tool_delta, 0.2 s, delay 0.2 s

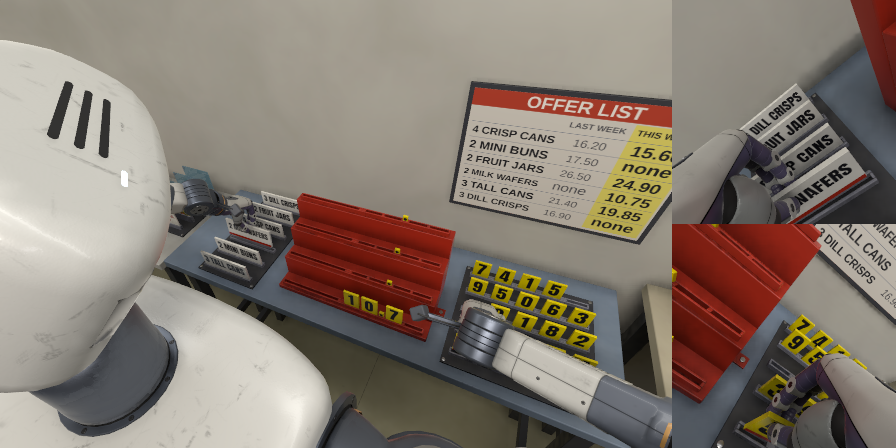R 219 688 380, 1 100 4, 44 -4 90, 2, tips 15 37 125, 25 53 126, 7 55 125, -10 40 62, -21 39 57. L -317 691 764, 2 100 3, -45 4 -89, 1, tips 15 -39 124, 23 -55 126, 6 -55 125, -10 -40 62, -21 -39 56. Base. Camera 1571, -5 67 74, 100 8 0

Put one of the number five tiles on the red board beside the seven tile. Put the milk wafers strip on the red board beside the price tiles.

R522504452500500500498t501508498i498496499m500497499r500501497l500501498 L525517448500500500499t502483494i498508497m499508496r500500497l500499497
